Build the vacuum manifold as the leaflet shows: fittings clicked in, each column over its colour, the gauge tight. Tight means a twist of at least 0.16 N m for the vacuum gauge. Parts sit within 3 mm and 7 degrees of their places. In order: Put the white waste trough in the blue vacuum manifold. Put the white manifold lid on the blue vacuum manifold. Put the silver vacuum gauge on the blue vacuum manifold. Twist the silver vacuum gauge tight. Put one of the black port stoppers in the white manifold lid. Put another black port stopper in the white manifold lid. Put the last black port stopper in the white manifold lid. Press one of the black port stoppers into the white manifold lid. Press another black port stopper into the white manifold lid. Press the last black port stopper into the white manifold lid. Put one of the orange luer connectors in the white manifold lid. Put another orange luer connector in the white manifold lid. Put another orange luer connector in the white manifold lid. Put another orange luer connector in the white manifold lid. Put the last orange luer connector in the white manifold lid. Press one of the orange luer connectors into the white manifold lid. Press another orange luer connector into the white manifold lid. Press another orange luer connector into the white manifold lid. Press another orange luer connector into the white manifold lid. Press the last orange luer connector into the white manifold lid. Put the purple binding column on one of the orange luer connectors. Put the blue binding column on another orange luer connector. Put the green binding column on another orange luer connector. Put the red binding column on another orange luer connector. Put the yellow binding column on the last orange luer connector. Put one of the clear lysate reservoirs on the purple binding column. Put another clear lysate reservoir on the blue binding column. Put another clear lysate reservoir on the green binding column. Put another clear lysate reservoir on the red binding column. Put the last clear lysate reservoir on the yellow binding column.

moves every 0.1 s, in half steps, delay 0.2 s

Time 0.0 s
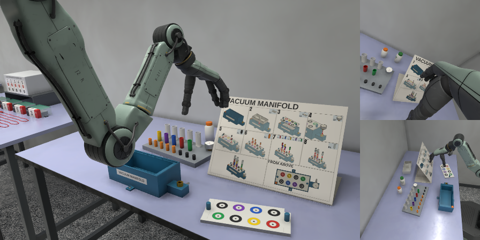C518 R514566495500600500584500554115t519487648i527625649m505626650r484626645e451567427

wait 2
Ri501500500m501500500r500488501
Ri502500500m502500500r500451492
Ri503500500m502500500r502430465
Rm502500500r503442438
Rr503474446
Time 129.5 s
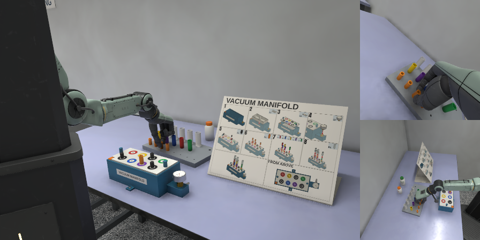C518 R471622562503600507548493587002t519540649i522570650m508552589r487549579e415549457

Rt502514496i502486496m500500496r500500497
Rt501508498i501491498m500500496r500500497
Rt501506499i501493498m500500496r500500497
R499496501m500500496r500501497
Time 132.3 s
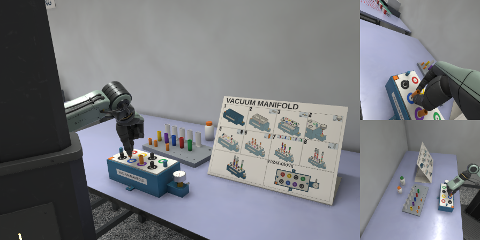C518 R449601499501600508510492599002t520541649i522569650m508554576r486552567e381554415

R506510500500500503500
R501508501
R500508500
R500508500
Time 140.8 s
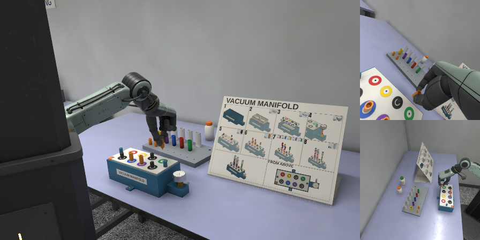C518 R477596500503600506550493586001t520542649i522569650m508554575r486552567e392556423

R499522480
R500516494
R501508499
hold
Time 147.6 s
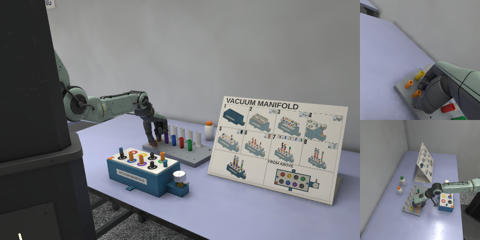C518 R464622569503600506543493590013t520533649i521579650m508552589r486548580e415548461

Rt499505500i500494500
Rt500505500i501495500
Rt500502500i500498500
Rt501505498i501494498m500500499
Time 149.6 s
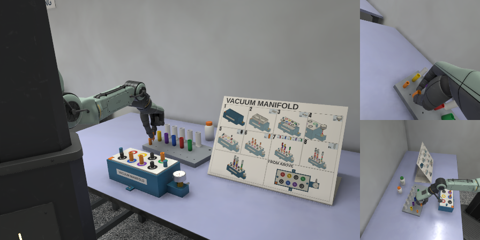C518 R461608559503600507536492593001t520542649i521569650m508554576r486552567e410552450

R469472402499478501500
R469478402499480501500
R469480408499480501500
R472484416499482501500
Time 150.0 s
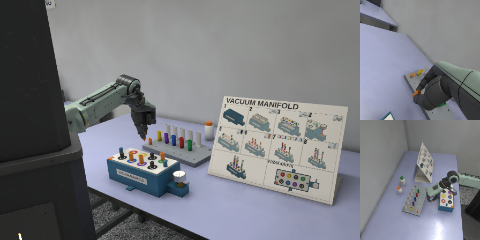C518 R455602540502600508523492597001t520542649i521569650m508554576r486552567e404555437

R477490429499486501500
R483498442499488501500
R486504457497492500500
R492510473
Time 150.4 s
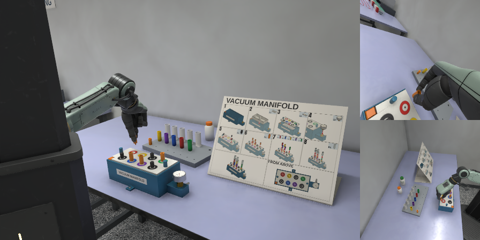C518 R449599522501600508510492599001t520542649i521569650m508554576r486552567e394556423

R497514489499498501500
hold
R500504500499500501500
hold
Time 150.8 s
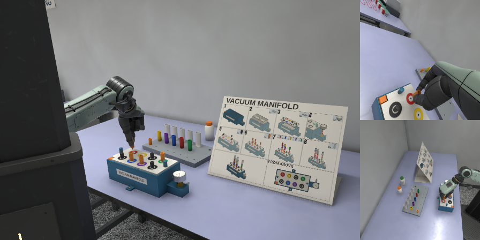C518 R448601518501600507508493599001t520542649i521569650m508554576r486552567e392556421

R500500500
hold
R500504500499500501500
R500510500497500503500
R500510500
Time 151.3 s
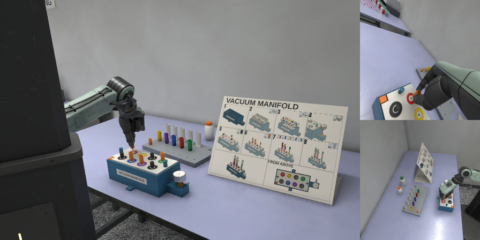C518 R448601518500600507509493599001t520542649i521569650m508554576r486552567e392556421

R500508500
R500508500
R500510500
R500510500
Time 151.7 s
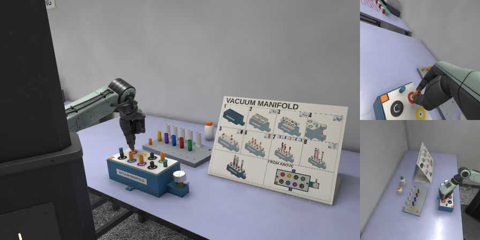C518 R448603518499600506509495599001t520542649i521569650m508554576r486552567e392556421

R500510500
hold
R500502500
hold
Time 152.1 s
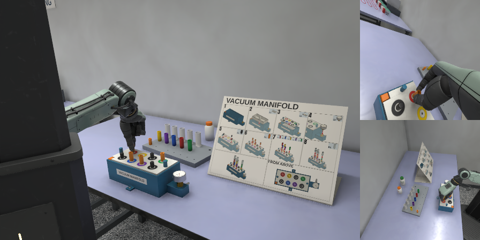C518 R448605518499600506509495599001t520542649i521569650m508554576r486552567e392556421

hold
R500502500t501512496i502488496
Rt501504499i501496499
Rt500499500i500501500
hold
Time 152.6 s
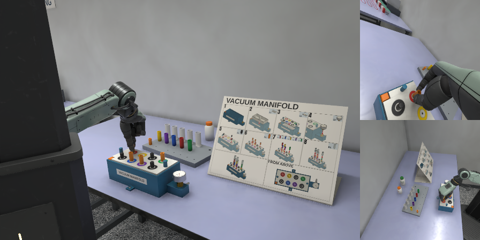C518 R448606518499600506509494599001t520541648i521570650m508554576r486552567e392556421

R500500500t500499500
R500498500t500499500i500501500
Rt500497500i499503500
R500494500t500493500i499507500m500499503r500498504
R500478500i499507500m500499505r500497507
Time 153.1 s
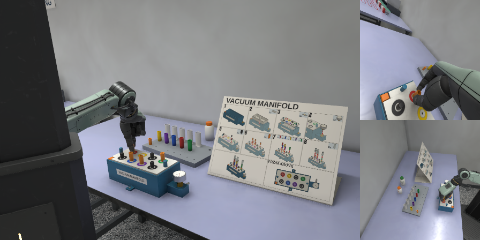C518 R448605518499600506509495599005t520539649i521572650m508554576r486552567e392556421

R500460503t500496500m500497507r500497508
R503442520500502500500t500499500m500499508r500499507
R507436542500504500500m500501505r500499505
R512454572499508499500m499502504r500500504
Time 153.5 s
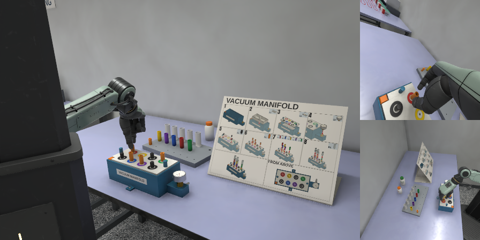C518 R448599518499600506509494599013t520533649i520579650m508551582r486549575e394556423

R515480594500514500500m499500503
R517498604501516499500m500500503
R517510604501516499500m500500503
R517518604503516500500
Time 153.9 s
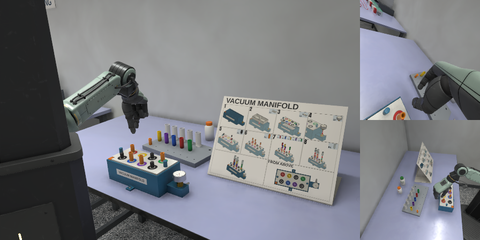C518 R451591535500600505517495598014t519533649i520580650m508552587r486549580e403555436

R517524601504516498500
R516532597503516497500
R514538590503514497500
R512542575503512497500
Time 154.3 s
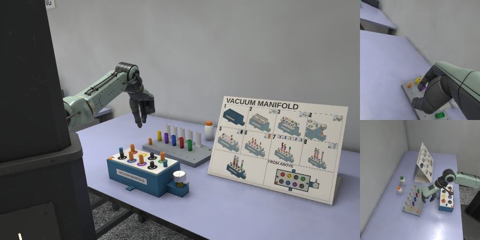C518 R455595558501600506529494596014t520533649i520580650m508552590r486549580e410552452

R510546556503510497500
R507546537501508499500
R503544520
R502534507
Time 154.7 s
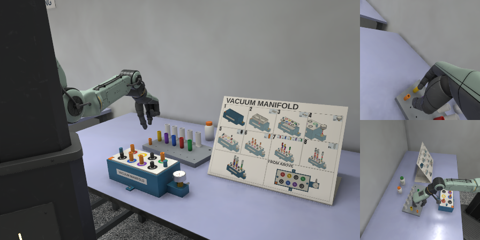C518 R457605574502600506537494593014t520533649i520580650m508552590r486549580e413548463

R500524500
hold
hold
R500502500
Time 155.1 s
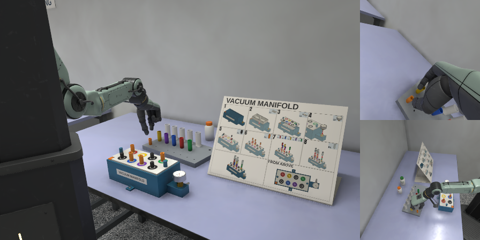C518 R457611575503600506538494592014t520533649i520580650m508552590r486549580e414547464

R500502500
R500502500
R501516499
R500532497501500501500
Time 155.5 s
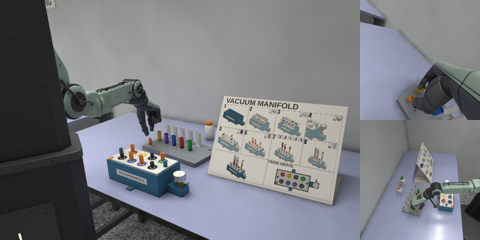C518 R457611575503600506538493592014t520533649i520580650m508552590r486549580e414547464

R500538500
R500536500
R500528500
R499520499
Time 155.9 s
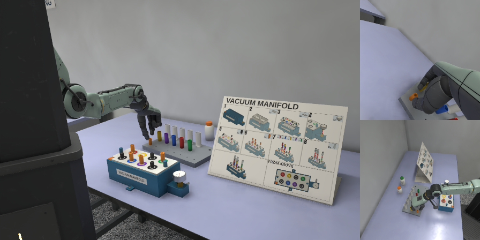C518 R457617575502600507538493592014t520533649i520580650m508552590r486549580e414547465

R500510500
hold
hold
hold
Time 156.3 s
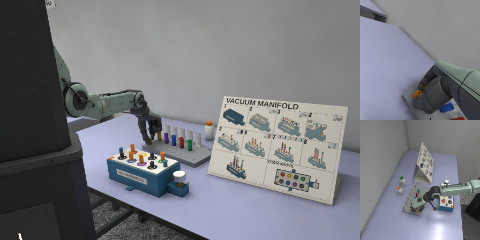C518 R457622575502600507538493592014t520533649i520580650m508552590r486549580e415546466

Rt500504500i500496500
R500500497t500507500i501494500
Rt500505500
Rt500505500i501494500
Rt500504500i500495500
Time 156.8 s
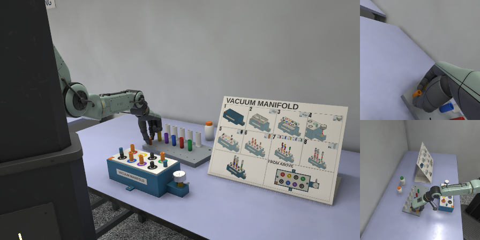C518 R458622575502600507538493592007t520537649i521575650m508552590r486549580e415546466

Rt500504500i500496500
Rt500505498i500494498m500500499r500500499
Rt501511496i502488496m500500496r500500496
Rt501516495i503484494
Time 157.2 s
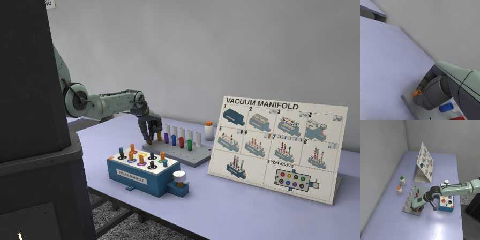C518 R458622575502600507538493592002t520541649i521571651m508552590r486549580e415546465

Rm500500496r500500496
Rt501516495i502485494m500500496r500500497
Rm500500496r500500497
Rm500500496r500501497
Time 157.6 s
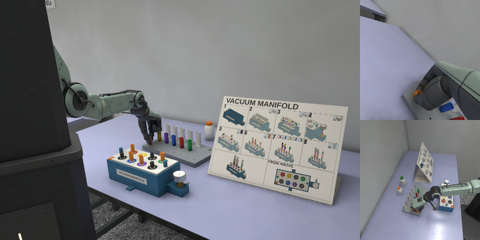C518 R458622575502600507538493592000t519542648i522569650m508553584r486549574e415546465

hold
Rm500500496r500501497
R500488500
R500470500m500500497r500501497
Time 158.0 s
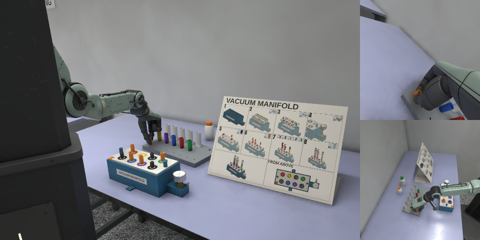C518 R458622575502600507538493592000t519542648i522570650m508553580r486550571e415546465

R498454484500498500500t502516495m500501497
R499444458
R501444432500498500500
R502450411500496500500
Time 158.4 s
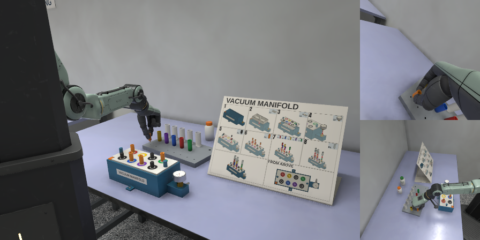C518 R457613571502600507537493593001t519542648i522570650m508554576r486551568e413549460

R501460400
R501468397499496501500
R500472395499496501500
R500474395499496501500
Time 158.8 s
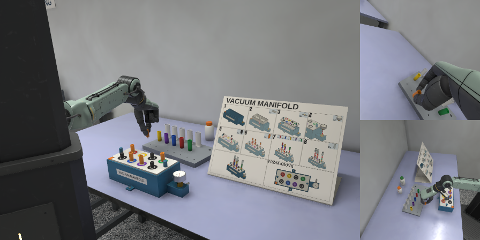C518 R458603550502600508534492594001t519542648i522570650m508554576r486551568e406554442

R501476394
R501480397499496501500
R500488404
R500496415497496500500
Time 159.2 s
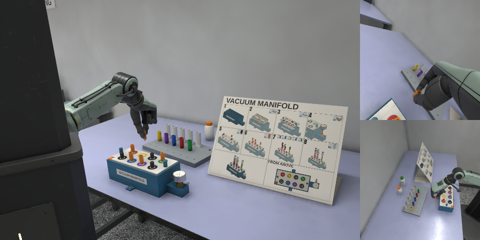C518 R458598530502600508533492594001t519542648i522570650m508554576r486551568e400556430

R501504432
R500516450
R499522469
R500520486
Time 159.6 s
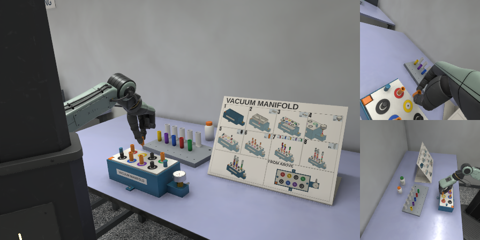C518 R458598512502600508530492595001t519542648i522570650m508554576r486551568e390556420

R501514496
hold
hold
hold
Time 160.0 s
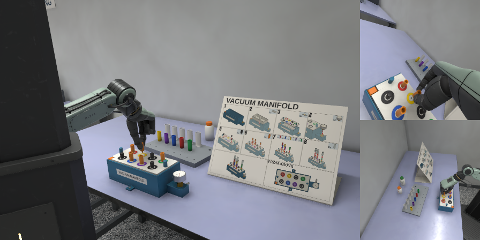C518 R458601510502600507530493595001t519542648i522570650m508554576r486551568e389556419

R499504501497500503500
R499508501495500506500
R500508500
R500508500
R499510499
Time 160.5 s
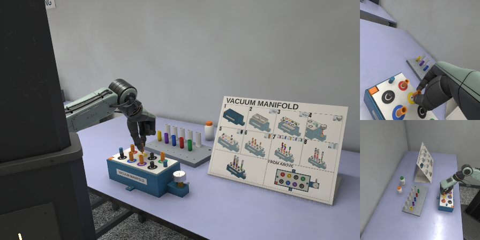C518 R458602510499600505530496595001t519542648i522570650m508554576r486551568e390556420

R499510499
R500510500
R500510500
R500506500
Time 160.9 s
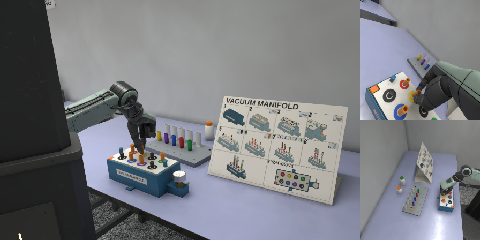C518 R458604510499600505530496595001t519542648i522570650m508554576r486551568e390556420

hold
hold
R500502500t501508498i501493498
Rt500499500i500499500
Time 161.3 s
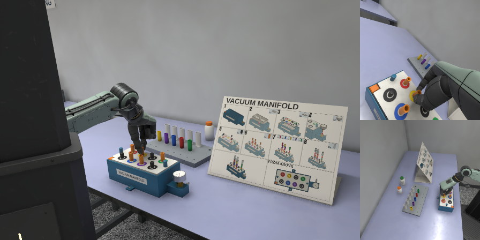C518 R458606510499600505530496595001t519542648i522570650m508554576r486551568e390556420

Ri500501500
R500500500
Rt500499500i500501500
R500498500
Rt500495500i499505500m500500501r500500501
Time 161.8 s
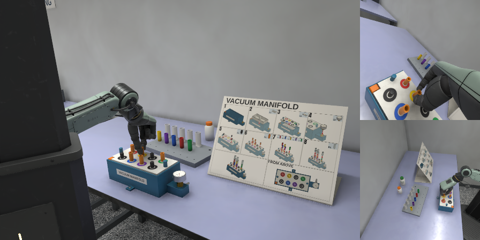C518 R458606510499600505530496595004t519540649i521572650m508554576r486551568e390556420

R500496500t500493500i499508500m500500502r500498505
R500486500t500495500i499506500m500499508r500498507
R500474500m500499505r500498508
R500470500i500501500m500499509r500500506
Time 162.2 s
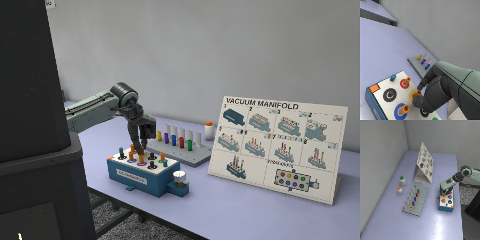C518 R458605510499600505530496595012t519534649i521578650m508554577r486549571e390556420

R500472500
R500482500m500500506r500500502
hold
hold
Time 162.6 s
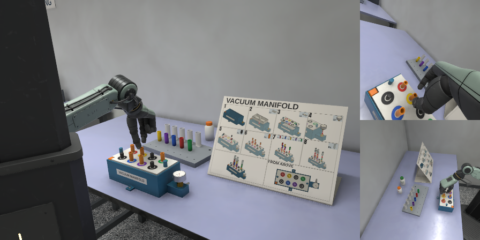C518 R458599510499600505531496595014t519533649i521580650m508552588r486549579e390556420

hold
Rt500504500i500497500
Rt500505500i500495500
Rt500505500
Rt500504500i500495500
Rt500504500i500495500
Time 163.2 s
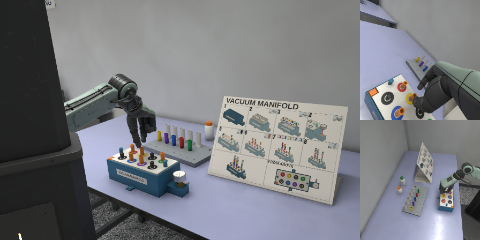C518 R458599510499600505530496595008t519537649i521576650m508552589r486548579e390556420

Rt500504500i501495500
Rt500504500i501495500
Rt500504500i501495500
Rt500504500i500495500
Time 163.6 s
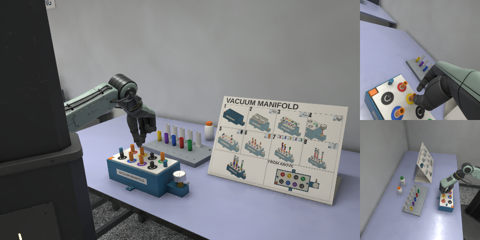C518 R458599510499600505530496595001t519541649i521571650m508552589r486548579e390556420

Rt500505500i500495500
Rt500505500i501495500
Rt500501500i500497500
R500502500501498499500t500505498i501494498m500500499r500500499
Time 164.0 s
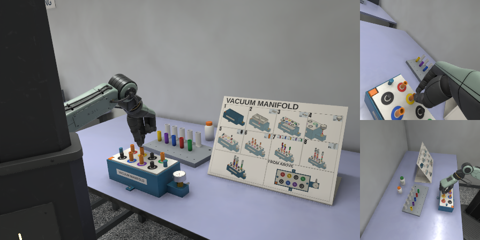C518 R458599510499600505530496595000t520547649i522565651m508552589r486548579e390556420

R499504501504494496500t501509497i502489497m500500496r500500497
R499508501504494496500t501508498i501494498r500500496
R500512500t500505499i500499500m500500496
R500518500t500506499i500496499m500500497r500501497
